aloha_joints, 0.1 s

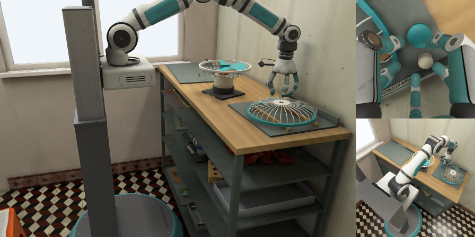R joints 11 54 66 0 60 -13, 727 -133 962, 0 0 -100, 100 2 0, 61, tips 0 -40 147, 36 -12 147, 22 31 147, -22 30 147, -33 -10 148. Torso joints 742. Base. Camera -49 -1188 1359, 25 88 -40, 96 -27 0
[0.199, 0.944, 1.153, 0.004, 1.043, -0.219, 0.39, 0.000, -0.040, 0.147, 0.036, -0.012, 0.147, 0.022, 0.031, 0.147, -0.022, 0.030, 0.147, -0.033, -0.010, 0.148, 0.742, 0.000, 0.000, 0.000]

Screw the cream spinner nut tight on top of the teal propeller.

[0.199, 0.944, 1.153, 0.004, 1.043, -0.219, 0.44, 0.000, -0.045, 0.147, 0.042, -0.014, 0.147, 0.025, 0.034, 0.147, -0.025, 0.035, 0.147, -0.030, -0.010, 0.148, 0.742, 0.000, 0.000, 0.000]
